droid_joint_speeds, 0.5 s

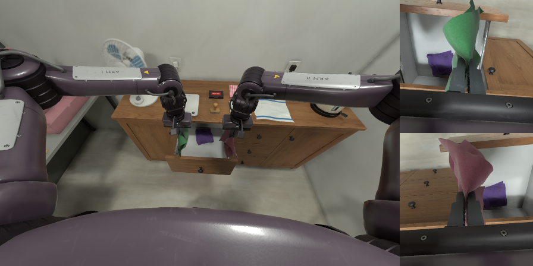R joints 102 33 -110 102 -73 3 159, 484 -128 961, 7 0 -100, 0 100 0, 3. L joints 102 30 -110 101 -73 4 160, 485 111 961, 7 -1 -100, 0 100 -1, 3. Torso joints 768. Base. Head 3 54. Camera 127 3 1469, 58 3 -82, 5 -100 0

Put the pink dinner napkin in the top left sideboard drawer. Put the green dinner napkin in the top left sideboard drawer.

[0.01, 0.02, 0.01, 0.05, -0.01, -0.01, 0.03, 0.96, 0.01, 0.02, 0.01, 0.05, -0.01, -0.01, 0.03, 0.96, 0.000, 0.165, 0.027, -0.004, 0.00, 0.00]
